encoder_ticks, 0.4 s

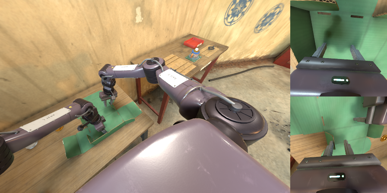R joints 78 16 -100 52 -62 14 128, 595 -67 87, 0 32 -95, 1 95 32, 35. L joints 78 10 -115 69 -61 -1 61, 490 47 15, 0 0 -100, 100 -1 0, 79. Torso joints 784. Base. Head -38 53. Camera 104 -45 708, 48 -37 -79, -61 -79 0
2936,2233,916,2636,1347,2207,3505,35,2941,2159,736,2834,1358,2035,2741,79,784,0,0,2048,1621,2648

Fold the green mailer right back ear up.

2870,2176,922,2546,1416,2233,3476,35,2930,2159,730,2831,1369,2029,2739,79,782,0,0,2048,1621,2648
